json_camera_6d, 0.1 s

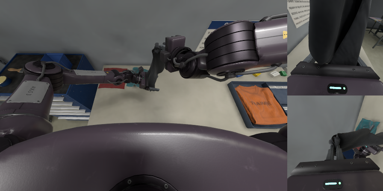R 81 -201 413, -27 -59 76, 12 76 63, 7. L 91 -87 665, 94 15 30, 0 89 -45, 100. Base. Head 0 63. Camera 814, 0 -45 -89
{"right": {"position": [0.081, -0.201, 0.413], "rotation": [0.955, -0.264, 0.138, 0.119, 0.764, 0.634], "gripper": 0.007}, "left": {"position": [0.091, -0.087, 0.665], "rotation": [0.339, -0.424, -0.840, 0.004, 0.893, -0.449], "gripper": 0.100}, "base": [0.000, 0.000, 0.000], "head": [-0.001, 1.100]}

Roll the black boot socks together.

{"right": {"position": [0.082, -0.201, 0.413], "rotation": [0.908, -0.374, 0.191, 0.169, 0.742, 0.648], "gripper": 0.000}, "left": {"position": [0.090, -0.087, 0.664], "rotation": [0.332, -0.425, -0.842, 0.004, 0.893, -0.450], "gripper": 0.100}, "base": [0.000, 0.000, 0.000], "head": [0.001, 1.099]}
